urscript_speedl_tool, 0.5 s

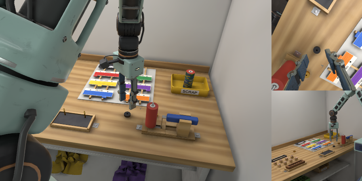R -14 456 581, 0 100 0, -63 0 78, 50. Base. Camera 541, 2 58 81, 100 -4 0

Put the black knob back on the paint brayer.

speedl(in_tool([0.000, 0.000, 0.048, 0.00, 0.00, -0.74]), a=5)
rq_move(162)
set_base([0.000, 0.000, 0.000])
